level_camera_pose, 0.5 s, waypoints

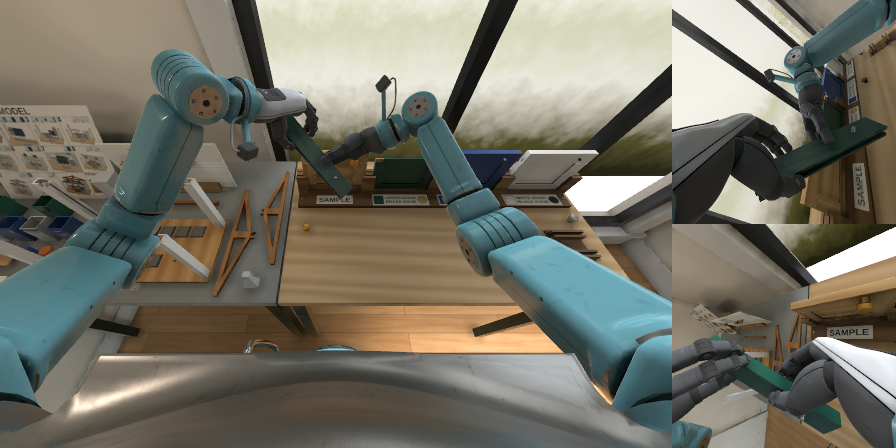R -29 342 401, -84 9 -54, -29 76 57, 13, tips 15 34 124, 24 62 126, 6 62 125. L -78 295 425, 10 93 35, -74 31 -60, 35, tips 17 -21 124, 24 -72 126, 7 -71 126. Base. Head 0 56. Camera 632, 0 83 56, 100 0 0
R493585350416509446471576557013t500500500i500500500m500500500 L480574356510593535426531440035t500500500i500500500m500500500 B500500500 E500500

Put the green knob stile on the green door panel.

R493585350417510446471577558000t502521491i498490496m499489496 L480565353511593535426531440049t498506500i500494500m500492500 B500499500
